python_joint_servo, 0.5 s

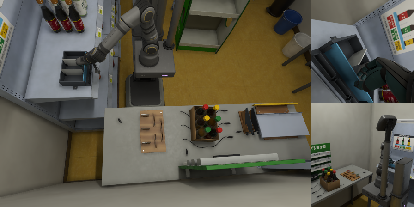R joints 86 5 28 118 -61 44 69, 182 -410 188, -32 -9 -94, -3 -99 11, 13, tips 13 27 105, 18 52 106, 3 52 105. Torso joints 536. Base. Camera 782 -100 1098, -34 11 -93, 7 99 9
arm.servo_j([1.495, 0.085, 0.484, 2.060, -1.073, 0.772, 1.205])
arm.gripper.move(0.013)
arm.move_thumb(0.013, 0.027, 0.105)
arm.move_index(0.018, 0.052, 0.106)
arm.move_middle(0.003, 0.052, 0.105)
torso.move(0.536)
base.move(0.000, 0.000, 0.000)

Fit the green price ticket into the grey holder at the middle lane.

arm.servo_j([1.496, 0.027, 0.478, 1.997, -0.947, 0.817, 1.056])
arm.move_thumb(0.013, 0.026, 0.105)
